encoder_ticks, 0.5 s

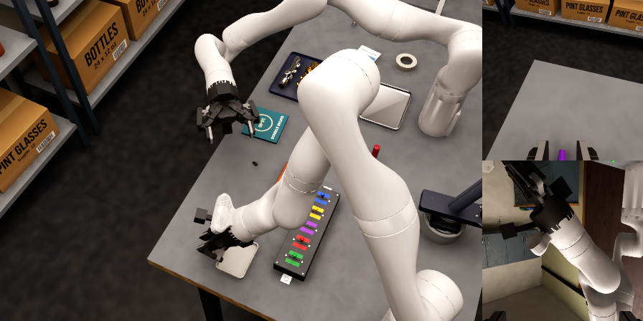R joints 12 72 2 60 -82 108 -48, 529 61 232, -50 86 8, -87 -50 0, 85. L joints 29 39 12 136 -25 -30 -7, 524 259 59, 61 11 -78, 17 -99 0, 24. Camera 244 703 1143, 22 -53 -82, -94 -35 -2
2184,2868,2067,2727,1113,3277,1507,85,2379,2491,2179,3594,1766,1709,1972,24

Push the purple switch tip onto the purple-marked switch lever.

2184,2869,2067,2727,1112,3277,1508,85,2346,2525,2152,3598,1805,1668,1953,24
